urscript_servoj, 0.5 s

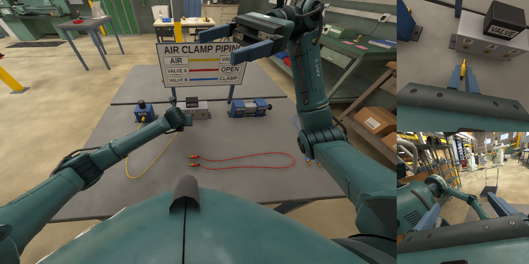R joints 58 24 -18 97 -52 88 -38, 395 -65 1296, -37 92 -11, 93 38 3, 110. L joints 50 17 -65 89 -164 77 61, 587 44 913, 66 -2 -75, -2 -100 1, 13. Torso joints 447. Base. Head -4 48. Camera 108 -6 1373, 67 -5 -74, -7 -100 0
servoj([1.0179, 0.4193, -0.3193, 1.6957, -0.9116, 1.5361, -0.6652]) # right
rq_move(0) # right
servoj([0.8773, 0.2905, -1.1270, 1.5488, -2.8618, 1.3394, 1.0569]) # left
rq_move(225) # left
set_torso([0.447])
set_base([0.000, 0.000, 0.0000])
set_head([-0.0705, 0.8392])

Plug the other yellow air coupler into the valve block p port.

servoj([1.0169, 0.4193, -0.3192, 1.6957, -0.9117, 1.5364, -0.6661]) # right
servoj([0.9506, 0.2810, -1.2035, 1.4586, -2.8090, 1.2797, 1.1107]) # left
rq_move(255) # left
set_base([0.000, 0.000, 0.0001])
set_head([-0.0686, 0.8367])
